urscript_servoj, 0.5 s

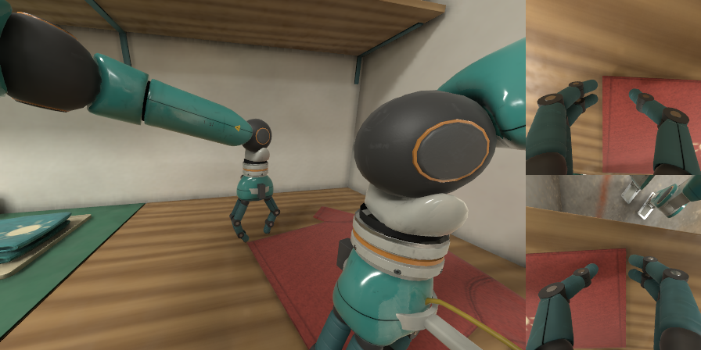R joints 99 37 -101 112 85 -63 -35, 347 -36 41, 0 0 -100, -66 75 0, 43, tips 0 -31 146, 12 29 147, -12 29 147. L joints 86 40 -85 64 -88 74 -6, 569 164 41, 0 1 -100, 66 -75 -1, 44, tips 0 31 145, 12 -30 147, -12 -30 147. Torso joints 481. Base. Head 18 14. Camera 197 28 286, 92 29 -24, 30 -95 0
servoj([1.7269, 0.6404, -1.7623, 1.9611, 1.4822, -1.1021, -0.6120]) # right
rq_move(168) # right
set_thumb([0.000, -0.031, 0.146]) # right
set_index([0.012, 0.029, 0.147]) # right
set_middle([-0.012, 0.029, 0.147]) # right
servoj([1.5070, 0.6902, -1.4822, 1.1254, -1.5342, 1.2979, -0.1087]) # left
rq_move(166) # left
set_thumb([0.000, 0.031, 0.145]) # left
set_index([0.012, -0.030, 0.147]) # left
set_middle([-0.012, -0.030, 0.147]) # left
set_torso([0.481])
set_base([0.000, 0.000, 0.0000])
set_head([0.3055, 0.2475])

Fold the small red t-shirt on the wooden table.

servoj([1.7112, 0.6288, -1.7701, 1.9420, 1.4680, -1.0942, -0.6155]) # right
rq_move(167) # right
set_index([0.012, 0.030, 0.147]) # right
set_middle([-0.012, 0.030, 0.147]) # right
servoj([1.4972, 0.6810, -1.4864, 1.1218, -1.5412, 1.2858, -0.1038]) # left
rq_move(165) # left
set_thumb([0.000, 0.031, 0.146]) # left
